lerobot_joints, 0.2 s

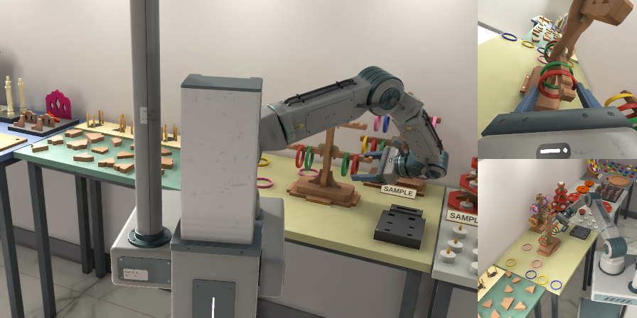R joints 66 68 10 70 49 92 8, 481 -360 115, 47 83 -30, 82 -29 50, 75. Torso joints 513. Base. Camera -1018 -86 692, 93 6 -36, 8 -100 4
{"j1.pos": 65.6, "j2.pos": 67.8, "j3.pos": 10.0, "j4.pos": 70.3, "j5.pos": 48.8, "j6.pos": 91.5, "j7.pos": 7.8, "grip.pos": 68, "t1.pos": 513.0, "forward.pos": 0.0, "left.pos": 0.0, "turn_left.pos": 0.0}

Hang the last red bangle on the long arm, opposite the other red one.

{"j1.pos": 65.5, "j2.pos": 67.7, "j3.pos": 10.0, "j4.pos": 70.6, "j5.pos": 48.8, "j6.pos": 91.4, "j7.pos": 7.7, "grip.pos": 81, "t1.pos": 513.0, "forward.pos": 0.0, "left.pos": 0.0, "turn_left.pos": 0.0}
